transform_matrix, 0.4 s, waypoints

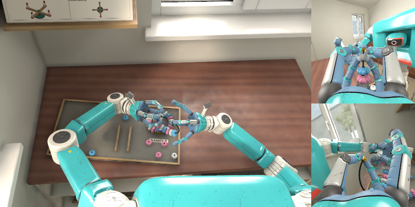R 389 74 199, -18 92 35, 39 40 -83, 6, tips 0 -9 123, 75 0 122, 0 10 123, -75 0 122. L 418 125 198, -50 -81 32, -53 58 62, 27, tips 0 21 123, 20 0 122, 0 -19 122, -20 0 122. Base. Camera -138 196 1080, 57 -5 -82, -3 -100 4
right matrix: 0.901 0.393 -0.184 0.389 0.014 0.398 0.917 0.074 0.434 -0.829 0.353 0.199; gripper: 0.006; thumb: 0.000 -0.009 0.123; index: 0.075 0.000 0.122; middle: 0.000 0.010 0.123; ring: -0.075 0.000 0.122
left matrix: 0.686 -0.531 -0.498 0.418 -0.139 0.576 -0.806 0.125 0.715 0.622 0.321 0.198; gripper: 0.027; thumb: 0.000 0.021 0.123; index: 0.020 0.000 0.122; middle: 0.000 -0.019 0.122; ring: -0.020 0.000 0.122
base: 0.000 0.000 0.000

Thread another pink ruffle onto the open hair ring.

right gripper: 0.000; thumb: 0.000 -0.003 0.119; middle: 0.000 0.001 0.118
left matrix: 0.603 -0.610 -0.514 0.444 -0.285 0.437 -0.853 0.175 0.745 0.661 0.089 0.186; gripper: 0.031; thumb: 0.000 0.022 0.123; index: 0.022 0.000 0.122; middle: 0.000 -0.022 0.122; ring: -0.023 0.000 0.124
